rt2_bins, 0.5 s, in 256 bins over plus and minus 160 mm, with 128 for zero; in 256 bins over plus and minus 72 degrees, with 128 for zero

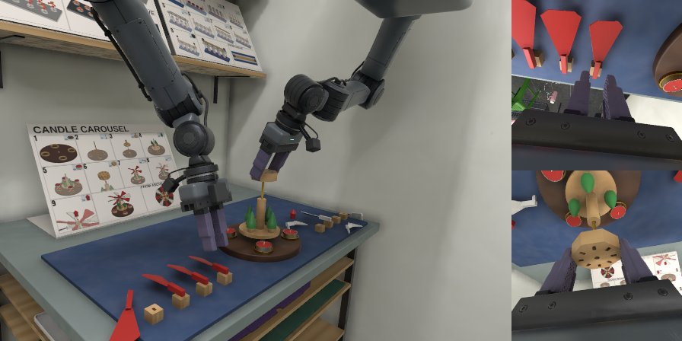R 273 4 1047, 42 1 -91, -2 100 0, 61. L 232 203 932, -34 -1 -94, 2 -100 0, 22. Base. Camera -207 644 1203, 61 -77 -19, -77 -63 7

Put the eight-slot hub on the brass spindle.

0 129 128 120 127 129 128 117 128 128 128 128 128 128 195 128 128 128
